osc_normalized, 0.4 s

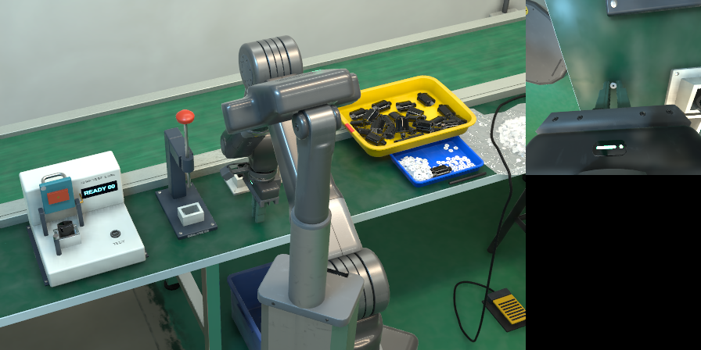R 482 337 13, -5 5 -100, 71 71 0, 11. Camera -978 -248 1430, 72 28 -63, 37 -93 1

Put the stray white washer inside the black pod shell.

[0.000, 0.001, 0.012, 0.000, 0.000, 0.000, 0.89]
